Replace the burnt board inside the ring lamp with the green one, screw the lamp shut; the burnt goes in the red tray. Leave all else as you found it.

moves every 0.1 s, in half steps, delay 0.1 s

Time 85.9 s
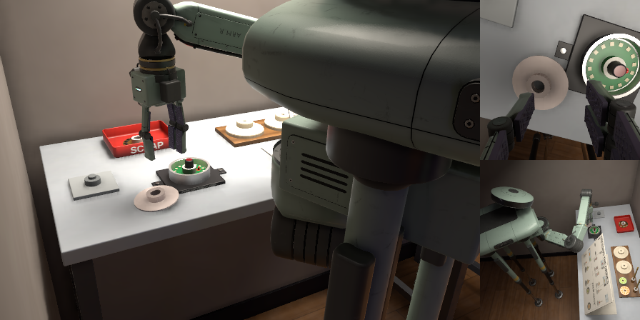C526 R461586442500600500562500579050e546552456

R484508473500412500500e482502506
R485514476500418500500e479514511
R488522481500436500500e490512508
R491528487500456502500e500500500
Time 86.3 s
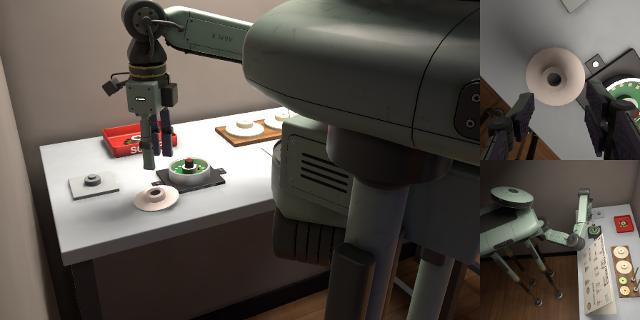C526 R458589437500600500508500600050e542553458

R497520495500478500500e505494497
R500506498
hold
hold
R498512500503500497500
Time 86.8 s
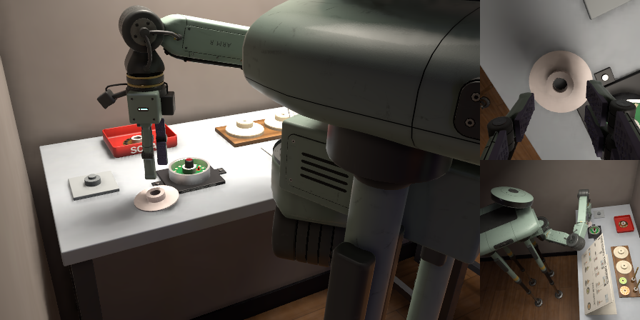C526 R458591436500600500499500600050e543552457

R496526499504500491500
R496540499507500487500
R496546499507500487500
R500542500506500493500
